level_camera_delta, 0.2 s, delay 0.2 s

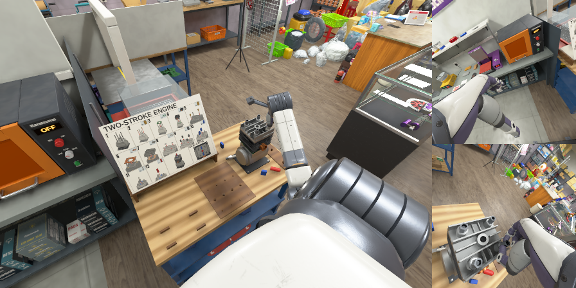R 235 574 639, -1 100 0, 39 1 92, 0, tips 19 36 106, 18 59 109, 7 44 66, -10 40 58, -21 40 53. L -575 301 -156, 12 98 12, 70 0 -71, 96, tips 15 12 123, 21 -106 124, 4 -106 125, -13 -107 122, -28 -104 102. Base. Head -44 47. Camera 815, 0 73 68, 100 0 0

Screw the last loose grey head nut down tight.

R499500498498609500499t503528476i508469472m500501497r499501498l500501499 L501500500 B500500500
